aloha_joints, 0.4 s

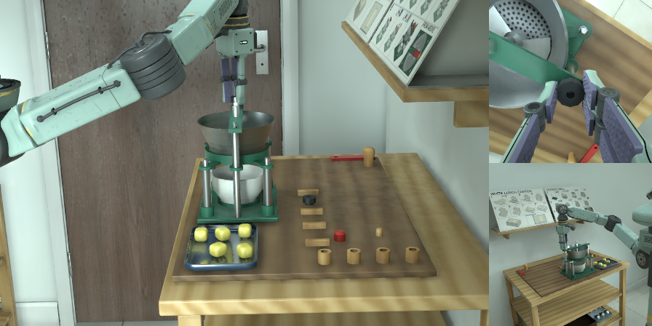R joints 16 111 -73 82 -70 109 -136, 691 251 237, 0 0 -100, -47 88 0, 27. Torso joints 617. Base. Camera 741 -1438 589, -2 96 -29, 100 1 -3
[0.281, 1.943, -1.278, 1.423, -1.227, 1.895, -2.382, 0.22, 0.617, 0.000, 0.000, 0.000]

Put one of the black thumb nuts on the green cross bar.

[0.297, 2.016, -1.362, 1.418, -1.146, 1.823, -1.534, 0.00, 0.617, 0.000, 0.000, 0.000]
